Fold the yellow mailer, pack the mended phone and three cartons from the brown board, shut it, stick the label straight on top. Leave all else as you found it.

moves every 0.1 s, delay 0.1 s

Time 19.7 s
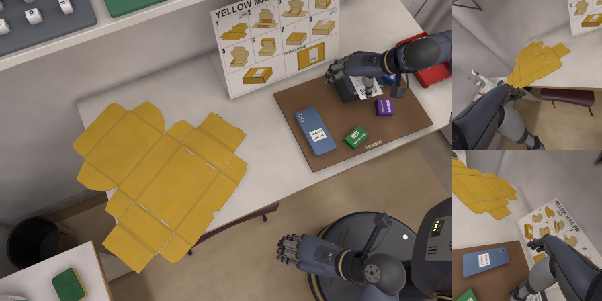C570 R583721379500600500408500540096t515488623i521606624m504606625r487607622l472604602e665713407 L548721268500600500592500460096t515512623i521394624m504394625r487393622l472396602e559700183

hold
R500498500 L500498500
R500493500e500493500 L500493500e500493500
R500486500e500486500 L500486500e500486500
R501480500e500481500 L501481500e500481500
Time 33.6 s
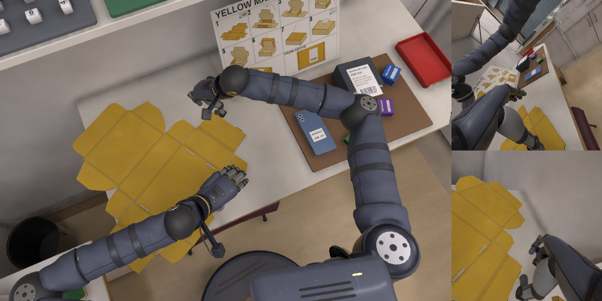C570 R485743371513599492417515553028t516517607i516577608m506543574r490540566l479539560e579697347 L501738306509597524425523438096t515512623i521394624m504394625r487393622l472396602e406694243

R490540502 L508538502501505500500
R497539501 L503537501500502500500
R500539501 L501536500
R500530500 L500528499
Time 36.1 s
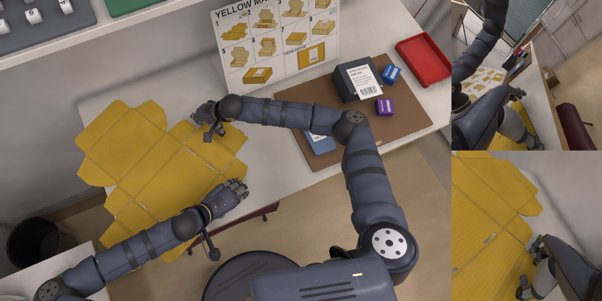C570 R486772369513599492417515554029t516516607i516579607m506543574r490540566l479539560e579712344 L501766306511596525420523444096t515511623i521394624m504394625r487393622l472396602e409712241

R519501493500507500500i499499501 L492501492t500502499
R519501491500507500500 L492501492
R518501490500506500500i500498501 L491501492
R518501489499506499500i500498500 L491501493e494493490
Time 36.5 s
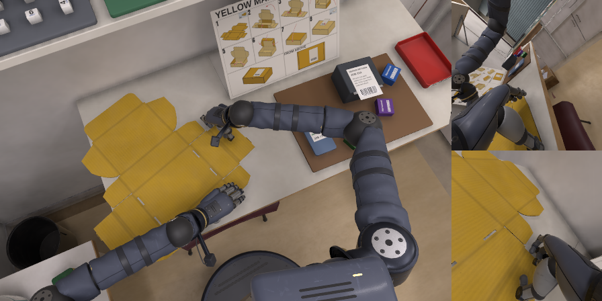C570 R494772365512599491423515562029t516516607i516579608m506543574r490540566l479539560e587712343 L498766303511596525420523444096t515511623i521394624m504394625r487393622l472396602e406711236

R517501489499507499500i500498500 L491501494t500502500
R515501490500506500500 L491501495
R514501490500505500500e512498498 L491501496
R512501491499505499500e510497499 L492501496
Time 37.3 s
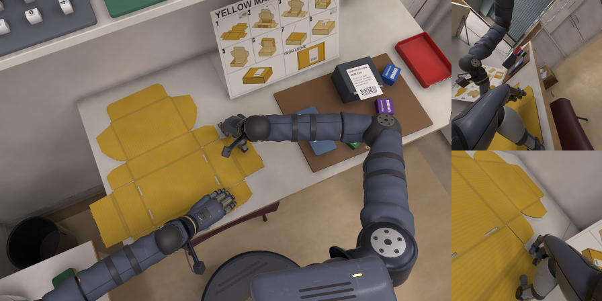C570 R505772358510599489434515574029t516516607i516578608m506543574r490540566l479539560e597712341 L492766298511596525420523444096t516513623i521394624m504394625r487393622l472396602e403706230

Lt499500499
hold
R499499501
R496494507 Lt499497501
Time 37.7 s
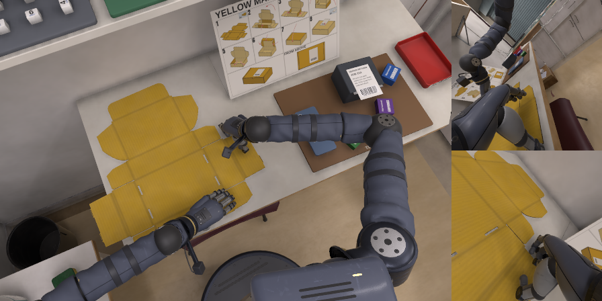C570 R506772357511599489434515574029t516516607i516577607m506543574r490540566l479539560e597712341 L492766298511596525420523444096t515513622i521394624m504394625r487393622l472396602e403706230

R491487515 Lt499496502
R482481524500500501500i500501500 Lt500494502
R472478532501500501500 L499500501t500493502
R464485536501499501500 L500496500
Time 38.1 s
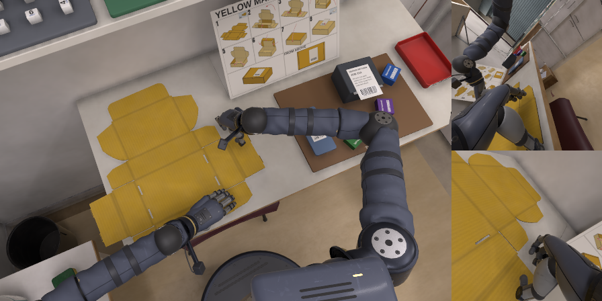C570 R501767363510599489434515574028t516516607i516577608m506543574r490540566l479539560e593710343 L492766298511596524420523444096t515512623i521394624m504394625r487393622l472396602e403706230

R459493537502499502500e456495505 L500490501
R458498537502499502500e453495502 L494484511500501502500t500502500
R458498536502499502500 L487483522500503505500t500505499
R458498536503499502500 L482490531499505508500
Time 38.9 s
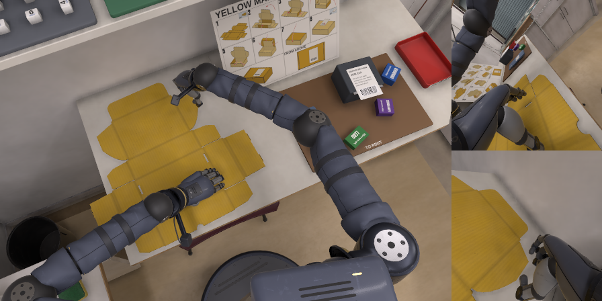C570 R467763394507599491432511572029t516516607i516578608m506543574r490540566l479539560e549706340 L482760314499598521413509451096t515512623i521394624m504394625r487393622l472396602e405689242

R492505507 L495503507500502503500
R498501503502500500500
R501500501 L501500500
hold
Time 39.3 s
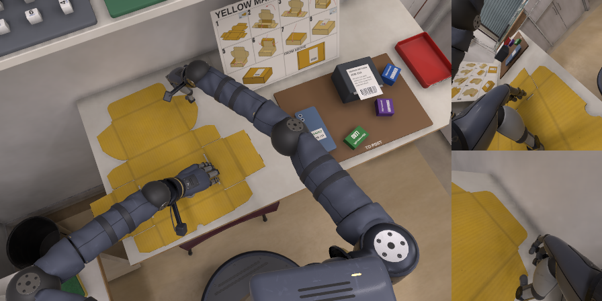C570 R462766398506600493432509572029t516516607i516578608m506543574r490540566l479539560e538705335 L478762318494598520412504454096t515512623i521394624m504394625r487393622l472396602e407689246

hold
L500510501
L501519501e503508505
L501519501e503507505
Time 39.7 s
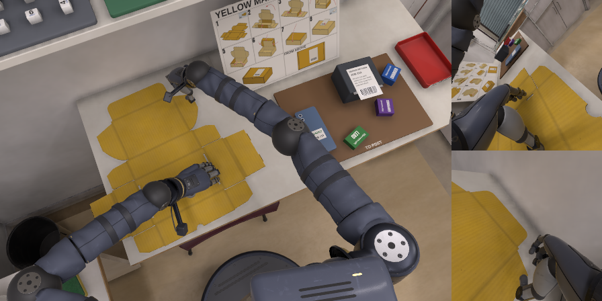C570 R462766398506600494432509572029t516516607i516578608m506543574r490540566l479539560e539706335 L479764318494598520412504453096t515512623i521394624m504394625r487393622l472396602e407690246

L500515500
L500514499
L499517499
L497517499t503496502
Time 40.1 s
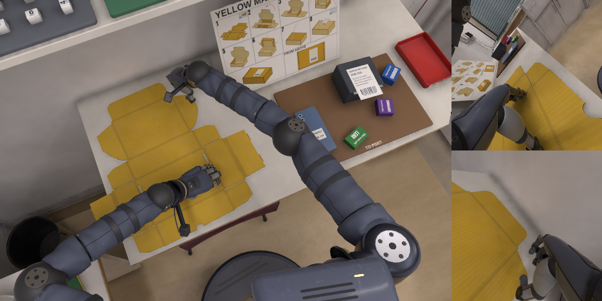C570 R462765398506600494432509572029t516516607i516578608m506543574r490540566l479539560e538705335 L480769319493598521412504453096t513516622i521394624m504394625r487393622l472396602e408692248

Lt504494503
hold
Lt505492503m501499501
R499504503 Lt506492503
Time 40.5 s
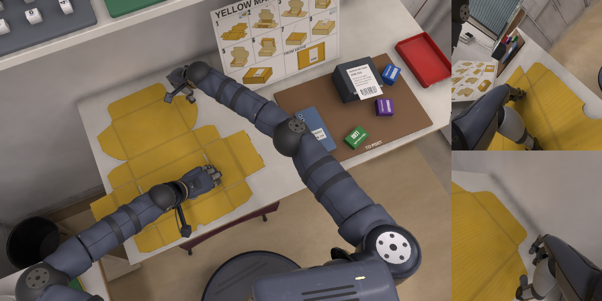C570 R462765397506600494432509572029t516516607i516578608m506543574r490540566l479539560e538706335 L480769319493597521412504453096t512516621i521395624m503394625r487393622l472396602e409692248

R498514505 Lt506491503m501499501
R497523506 Lt507491503i501500500
R498520503 Lt508490504
R499512499 Lt504489504i501500500m501499501
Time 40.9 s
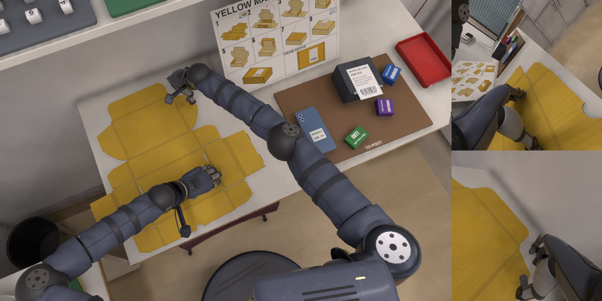C570 R462770398506600494432509572029t516516607i516578608m506543574r490540566l479539560e533706331 L480769319493597522412504453096t512515621i521394624m504394625r487393622l472396602e408692248

R501505497
R501503494 Lt508488503
R500503494 Lt509487503
R499503497
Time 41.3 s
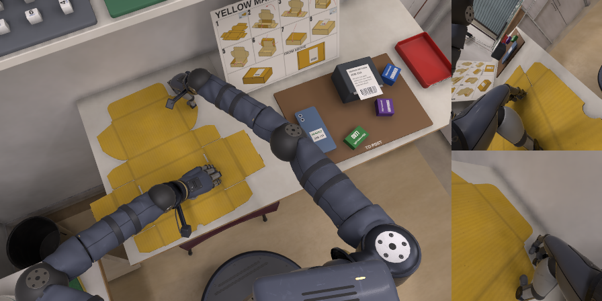C570 R463772396506600494432508572029t516516607i516578607m506543574r490540566l479539560e538709334 L480769319492597521412503453096t513516621i521394624m504394625r487393622l472396602e409692248

R499502499 L497517500499500498500t509486504
R499501500 Lt509486504
R498498501500500501500 Lt509486504i500502501m500501501
R498494501502500502500 L498518499t509485504m500501501
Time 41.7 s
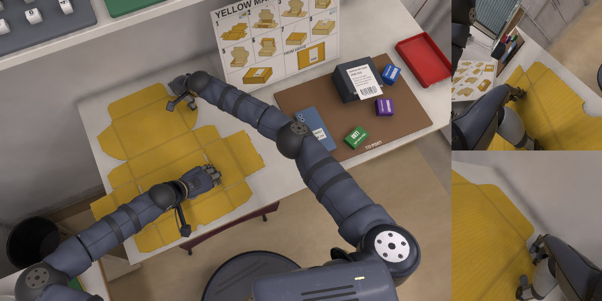C570 R463772395506600494432508573030t516516607i516580608m506543574r490540566l479539560e541710335 L479769319492597521412503453096t514515622i522393624m505393625r487393622l472396602e409692248

R500490500503499503500i500497500 Lt509484504
R501486499503499503500i500497499e522496510 Lt509483505m499501501
R502482497504500504500i501496499e526493512 Lt510482505
R503478494506500506500e530493513
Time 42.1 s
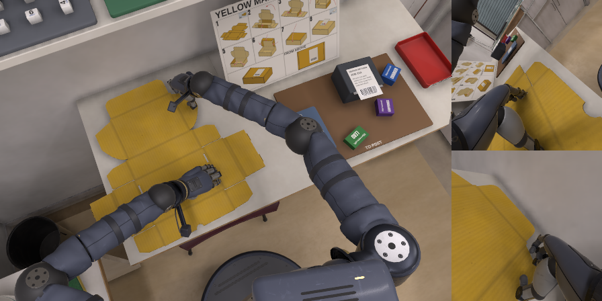C570 R463767394502600498431502573030t516516607i515581609m506543574r490540566l479539560e548709338 L479769319492597521412503453096t514516622i522394624m505393625r487393622l472396602e409692248

R505475489507500507500i501494498 Lt510481505i500501500
R507474485507499507500i501492498 Lt510481505
R510475480507499507500 Lt510480505i499501500
R512478476508499508500i502488498 Lt510479505
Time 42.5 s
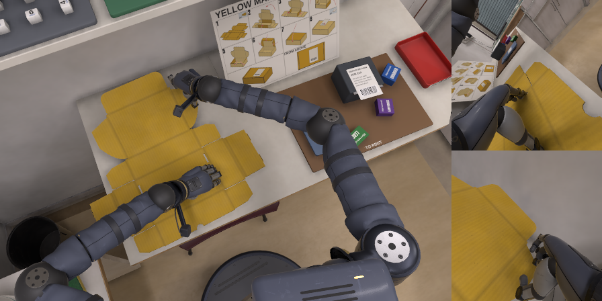C570 R465756390492599509432487572032t516516607i515584608m506543574r490540566l479539560e562707343 L479769319492597521411503454096t514515622i521395624m504393625r487393622l472396602e409692248

R513483473508499508500i502486497
R513486474506499507500i502485497 Lt511478505
R509485488504499504500i501491498 Lt511477506
R508481506501498501500i499503501
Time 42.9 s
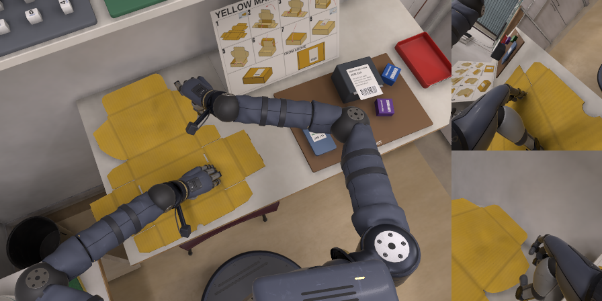C570 R471746379480596521434471569026t516516607i517573606m506543574r490540566l479539560e577708345 L479769319492597522411503454096t514515622i520395624m504393625r487393622l472396602e409692248

R516485520496491495500i499506502 Lt512477506i501499500m500502502
R527491527492482490500 Lt512477506
R537502522492478490500i499503501e526479501
R541514514494478492500e528490498 Lt512478505m499503501
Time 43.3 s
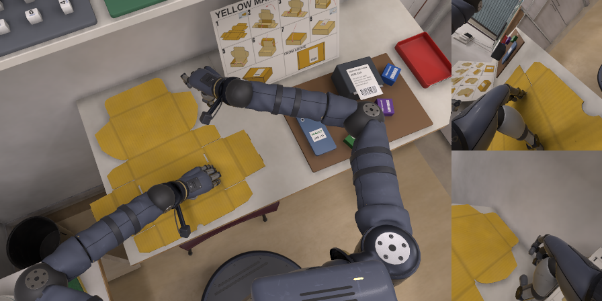C570 R479739384483597515424478561028t516516607i516576608m506543574r490540566l479539560e584701346 L479769319492597522411503454096t514513622i521394624m504392626r487393622l472396602e409692248

R543524506496479494500i500501500
R543529500497479495500 Lm499504501
R543532498497480494500
R540531498497481494500 Lt512476505i500502501
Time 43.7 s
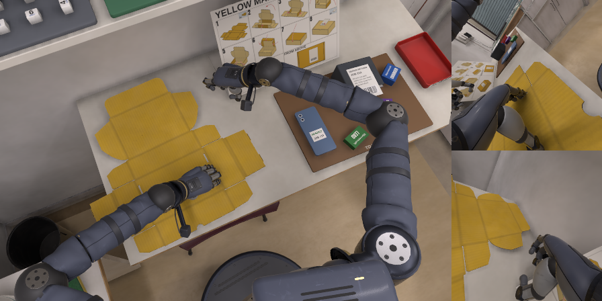C570 R498747386490599505407489534029t516516607i516578608m506543574r490540566l479539560e597701344 L479769319492597522411503454096t514513623i521393624m504392625r487393622l472396602e409692248

R524520499498488497500 Lm499504501
hold
R499503502499499499500
Lt513475504m499505501
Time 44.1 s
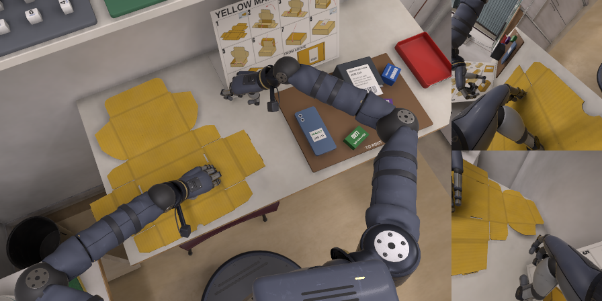C570 R509755385494600501402494517029t516516607i516578608m506543574r490540566l479539560e603704342 L479769319492597521411503454096t514514622i521394624m504393625r487393622l472396602e409692248

hold
Li501502501
hold
R498502503
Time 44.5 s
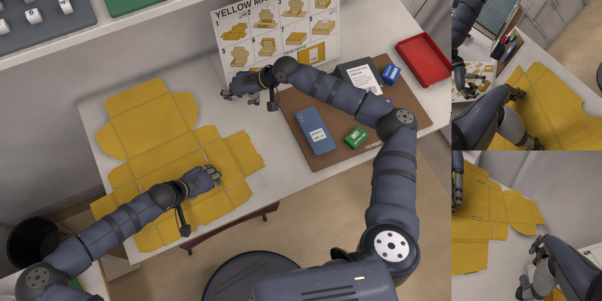C570 R509755385495600501402495516029t516516607i516578608m506543574r490540566l479539560e603704342 L479769319491597521411502454096t515514622i521394624m504393625r487393622l472396602e409692249

R498504505 Lt513474505
Lm500506501
hold
hold
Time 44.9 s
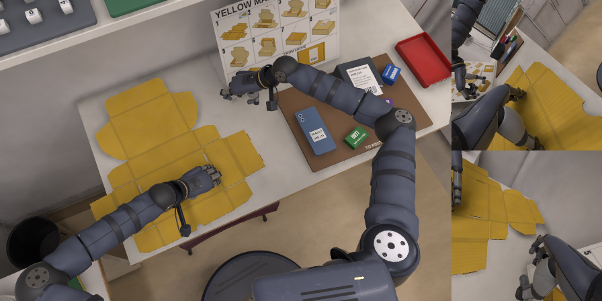C570 R509755386495600501401495516029t516516607i516578608m506543574r490540566l479539560e602704342 L479769319491597521411502454096t515514622i521394624m504393625r487393622l472396602e409692249

R477500509499509499500
R455499515499518498500 Lt512473505i500502501m499506502
R445498516499521497500
R445498516499521497500e446491508 Lt513474505
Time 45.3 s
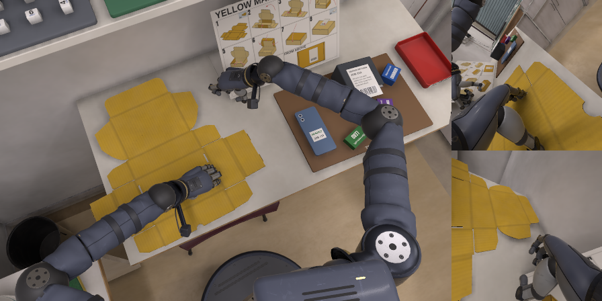C570 R497755389497600500406497533029t516516607i516578608m506543574r490540566l479539560e594703344 L479769319491597521411502454096t515514622i521394624m504393625r487393622l472396602e409692248

R446497517499521498500e441488505 Lm500507502
R447497517499521498500 Lt512475505
R448500516499521498500 Lt512476505
R452505515499519498500
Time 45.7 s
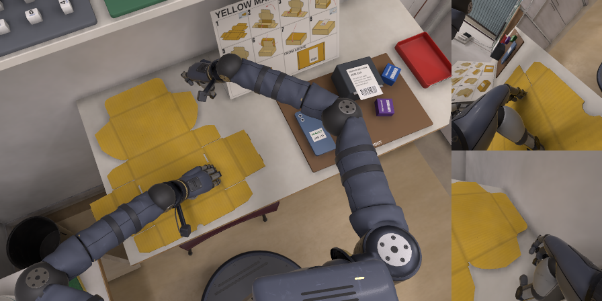C570 R475753395500600498420501560029t516516607i516578608m506543574r490540566l479539560e568699346 L479769319492597521411502454096t515514622i521394624m504393625r487393622l472396602e409692248

R467516511500513498500
R482527507501507499500
R493533505
R498532503 Li500503501m499508502
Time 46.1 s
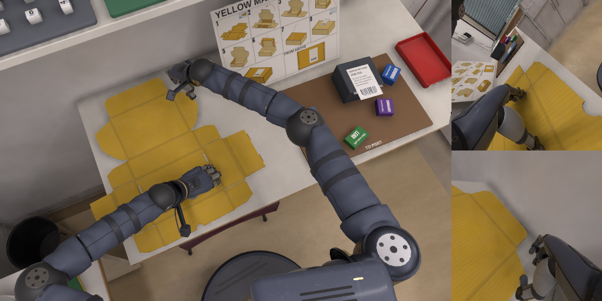C570 R463760398502600498431503573029t516516607i516578608m506543574r490540566l479539560e546701340 L479769319492597521411503454096t515514622i521394624m504393625r487393622l472396602e409692249

R499521501
R499509498
R500504495
R501504494 Lm500508501
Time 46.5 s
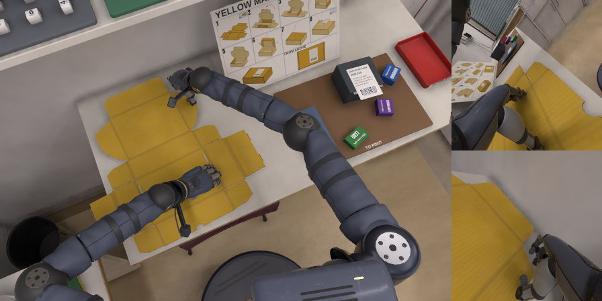C570 R463767397502600498431502573029t516516607i516578608m506543574r490540566l479539560e545705338 L479769319492597522411503454096t515514622i521394624m504393625r487393622l472396602e409692248

R501504495
R500503497 Lt511476505
R499502499
R499499499500500501500 Lt511475505
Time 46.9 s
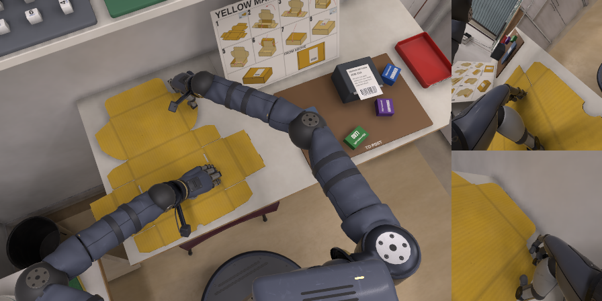C570 R463767394502600498432502573030t516516607i516580608m506543574r490540566l479539560e549706340 L479769319492597521411503454096t515514622i521394624m504393625r487393622l472396602e409692248

R501490497503500503500e516492508
R502481494505500505500i500497499e526489510 Li500502500
R505476490506500506500i500496499e530487511
R507475486507499507500i501495499e533489510
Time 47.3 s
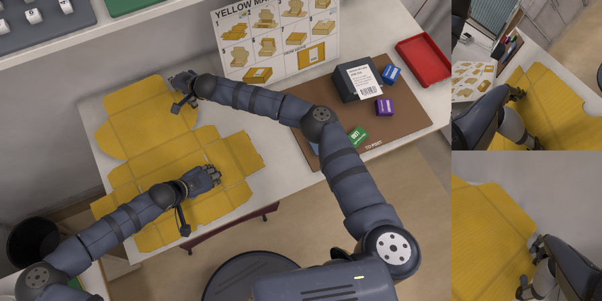C570 R464761392496600504432494573030t516516607i515580608m506543574r490540566l479539560e555703343 L479769319492597521411503454096t515514622i521394624m504394625r487393622l472396602e409692249

R509476481508499507500
R511478477508500508500i501494499
R514481472508500508500 Li500503501
R515484471508499508500i501493498 Li500505502
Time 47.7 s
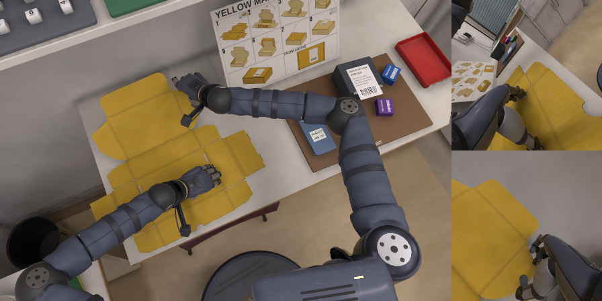C570 R469748384484597517434476571030t516516607i515581608m506543574r490540566l479539560e571699346 L479769319492597521411503454096t515514622i521394623m504394625r487393622l472396602e409692248

R512483484505499505500i501492498 Li500507502
R509482502501498501500 Lt511476505i500508502
R514486519496491495500i501495499 Li500510503
R522493529492484490500i500498500 Li500511503m500507502
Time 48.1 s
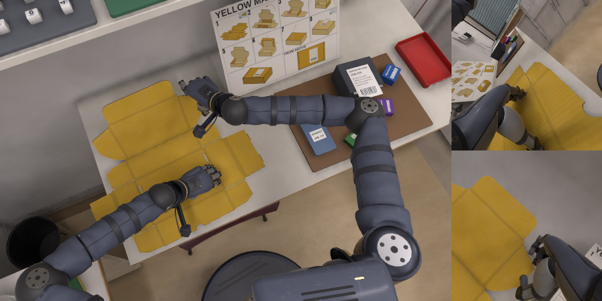C570 R474740379478595522433468567027t516516607i517574606m506543574r490540566l479539560e581699346 L479769319492597521411503454096t515514622i521394624m504394625r487393622l472396602e409692248

R531502527492480490500i499503501e518477500 Lt511476505i500512503m500502501
R537512518493478491500i499505502 Li500514503m500498500
R542521508495478493500i499504501 Lm500497499
R543528501497479494500 Lt510477505i500515504m501496499
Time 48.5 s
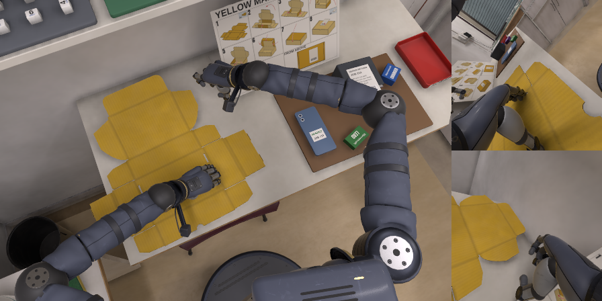C570 R489742387488599507413486546028t516516607i516577608m506543574r490540566l479539560e590690346 L479769319492597521411503454096t515514622i521395624m504398626r487393622l472396602e409692249

R543532498497480495500 Li500514503m500497499
R542532497497480495500
R528522499498486496500
R510510501 Li500515504m500499500
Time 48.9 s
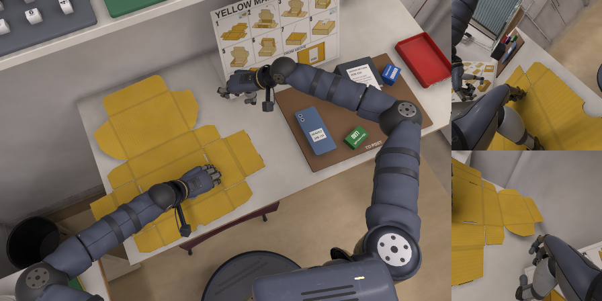C570 R509754385494600501402494520029t516516607i516578608m506543574r490540566l479539560e602697343 L479769319492597521411503454096t514514622i521395624m504395625r487393622l472396602e409692248

Lt510477505m500498500
Li501514504
Li501513503
Rt510505502i500506502m500500503
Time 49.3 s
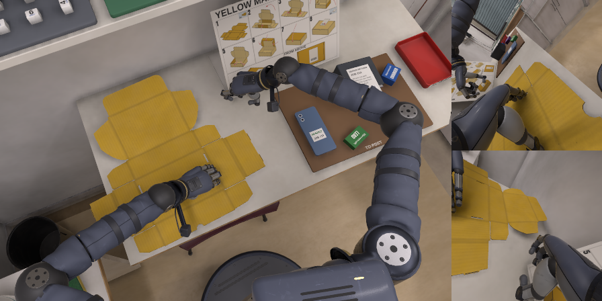C570 R510755385495600501402495517029t516516607i516578608m506543574r490540566l479539560e603698343 L479769319492597521411503454096t514514622i521396625m504395626r487393622l472396602e409692248

Rt535521502i501526507m499505524r500498510l500500502 Lt510478505m500497500
Rt550542493i503544503m497543550r497519544l498504524 Lm500497499
Rt543558478i509554489m497596533r493568551l489532544
Rt515563467i508536485m497602501r493600521l485571531
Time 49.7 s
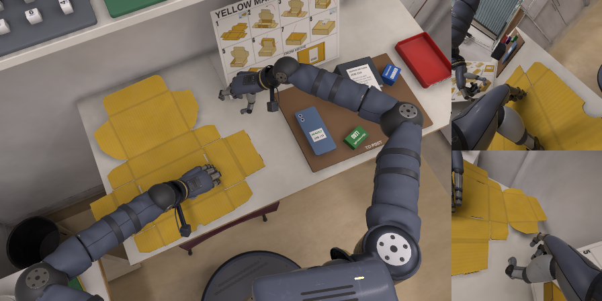C570 R510755385495600501402495517029t559544607i517613614m503564616r489545597l476538575e603698343 L479769319492597521412503453096t514514622i521396624m504395625r487393622l472396602e409692248

Rt491549471i508519487m502567477r495581492l484578501
Rt483529483i504507493r499538482l488551482
Rt488511495m502506494r500511490 Lm500501500
R499503502t494504499r500507493l499505494 Lt510479505
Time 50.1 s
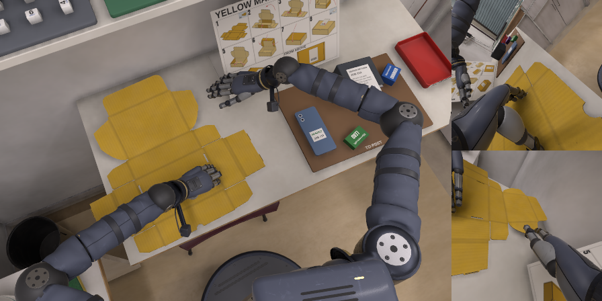C570 R510755385495600501402495517030t560602574i527642598m504652603r482638604l461620588e603698343 L479769319492597521412503453096t514514622i521396625m504392625r487393622l472396602e409692248

R495517498501505503500t497501501l499502498 Li501513503
R490534492502511507500t498501500 Lt509479505
R489541489503514509500t501499500e508512495
R489540489503513510500t501500500
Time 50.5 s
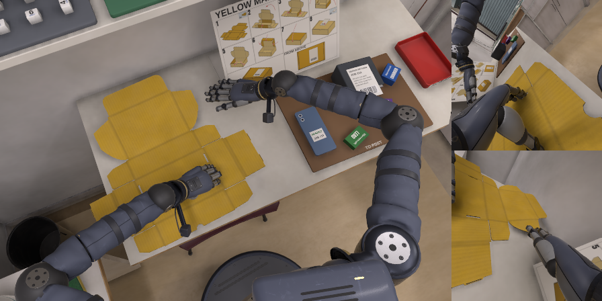C570 R507764382488599504405488528029t556604575i527643597m504653602r482645598l460623585e604700342 L480769319492597521412503454096t514515622i521396625m504393625r487393622l472396602e409692248

R485538491503510510500t499500500
R480539497503506510500
R478531503502500507500
R479517504501495503500
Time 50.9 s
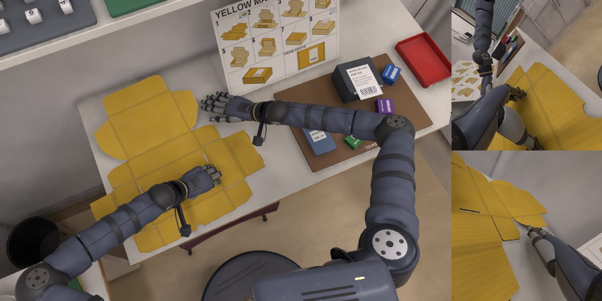C570 R500780379475596510412473538029t555604574i527643597m504653602r482645598l460623585e603710340 L480769319492597521412503453096t514515622i521396625m504393625r487393622l472396602e409692248

R483505505501492501500e479490509
R489502504500491500500t501500500e485493506 Lt509479505
R492500504500492500500e492504501
R490500503500492500500i502502498e494514497
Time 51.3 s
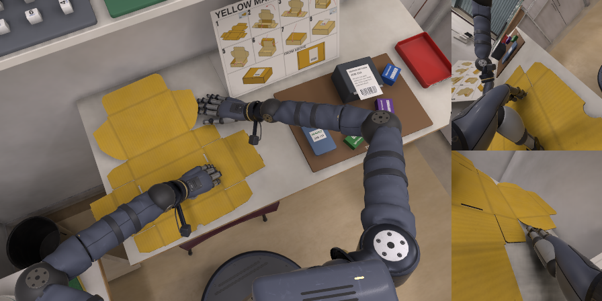C570 R494782380472596508408471528028t556604575i525642599m504653602r482645598l460623585e595709343 L480769319492597521412503453096t514515622i521396625m504393625r487393622l472396602e409692248

R490501502500491499500i503503497e493517496 L498518498
R489502501500490499500i504503496e492516496 Li502512503
R488502498500485499500i505502497e485518497
R488501497500477499500i503502497e476518498 Lt507479505i503512503
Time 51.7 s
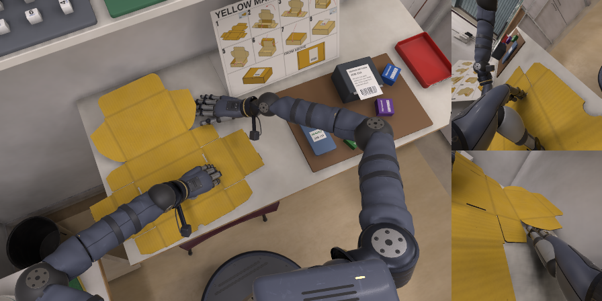C570 R491782380471596504406471515029t556604575i526643598m504653602r482645598l460623585e593715341 L480769319492597521412503453096t515516622i520397625m504393625r487393622l472396602e408692248

R489499496500473499500i503503497e470512499
R491496496500475499500e469504502
R495489497500480497500 Lt506479505i503512503
R498481497501485496500i503502497
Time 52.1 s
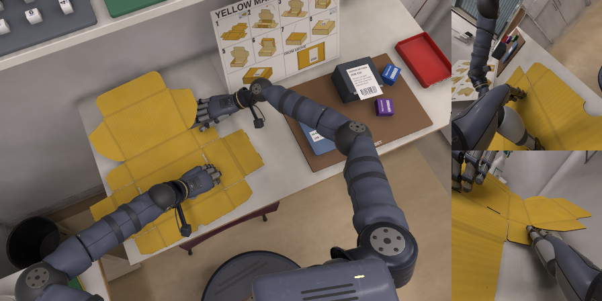C570 R487780378473596494406472481030t556604575i526644597m504653602r482645598l460623585e581721340 L480769319492597521412503453096t516516622i520397625m504393625r487393622l472396602e409692248

R501474494502487494500
R504470491503488492500
R507472486503488491500i505503495 Lt505479505i503512503
R509478481503488491500
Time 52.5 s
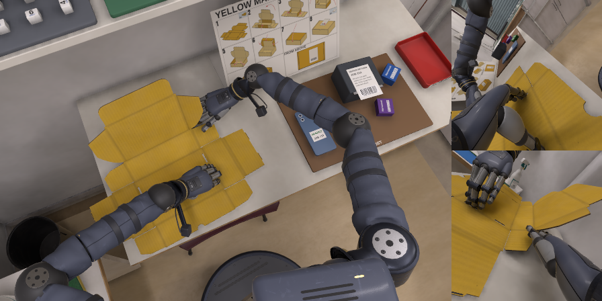C570 R489769375483598493409481463029t556604575i525642599m504653602r482645598l460623585e578714343 L480769319492597521412503453096t516516622i521397625m504393625r487393622l472396602e408692248

R511487476504488491500i506503495e512482504
R513496473504490492500i507503495e516485503 Lt504480505
R514504474503491495500i508503494
R514514475501492497500i508502495
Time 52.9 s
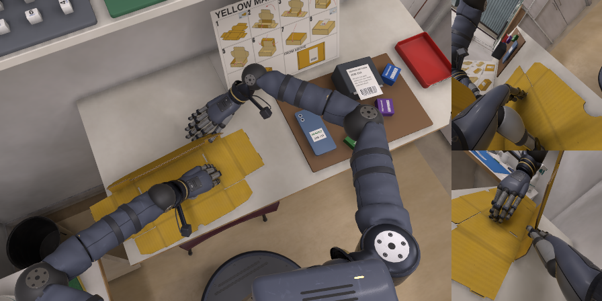C570 R495763365494600497414493450029t556604575i525644597m504653602r482645598l460623585e584706345 L479769319492597521412503452096t515516622i521397625m504393625r487393622l472396602e409692248

R511522478500493498500i508501496
R509528482500494498500i509501496
R506524488i509500497
R503516494501497498500i509500497 Lt504481505i504512503
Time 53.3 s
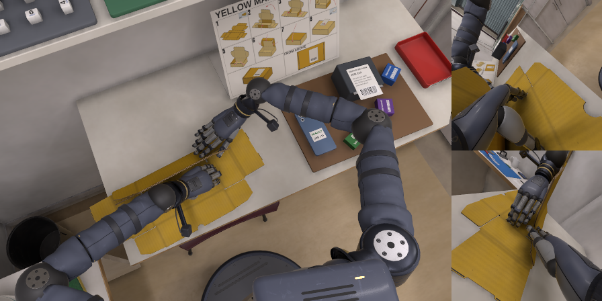C570 R499770357494600496417493445032t556604575i524648590m504653602r482645598l460623585e590709344 L480769319492597521412503452096t515516622i521397625m504393625r487393622l472396602e408692248

R501506499i511499498
R501493507502498496500i511499499
R497485516502500496500i512498500 Lt504481505
R492483524502502497500i510497501e486486505
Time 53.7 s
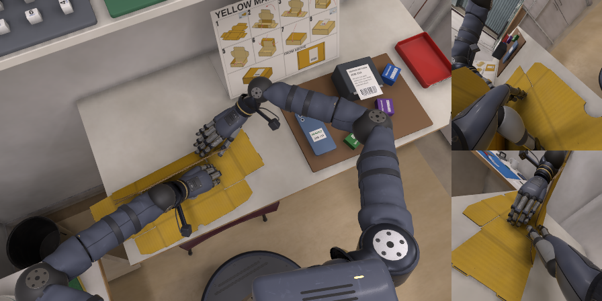C570 R500768359494600495417492445032t556604575i528650587m504653602r482645598l460623585e590709343 L480769319493597521412504452096t515516622i521397625m504393625r487393622l472396602e408692248

R490488527502503498500i507496503
R489495527501503499500i505496504
R496501526501505500500i501497504 Li503511502
R506503525501507500500i501497504
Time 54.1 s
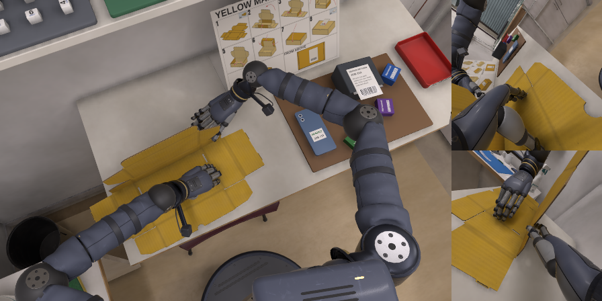C570 R496763369496600497414494450030t556604575i536646590m504653602r482645598l460623585e583706345 L480769319493597521412504452096t515516622i521397625m504393625r487393622l472396602e409692248

R523501523500510499500i499498504
R539496520500512500500i499497505e538493496 Lt504482504i503513503
R552487514500508500500i497500502e549488493 Li503512503
R560478506500501500500i493498504e551486490
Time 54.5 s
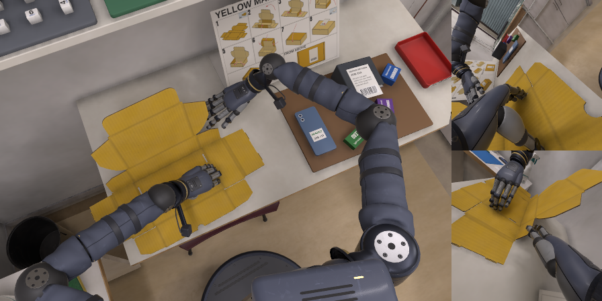C570 R509762378495600498407495463029t556604575i535643595m504653602r482645598l460623585e591705344 L480769319492597521412504452096t515516622i521397625m504393625r487393622l472396602e409692248

R545481502500498500500i492499503e537488491 Li503512503
R519492502i494499502e516494495 Lt504483504
Ri498501500e500501500 Lt504485504
hold
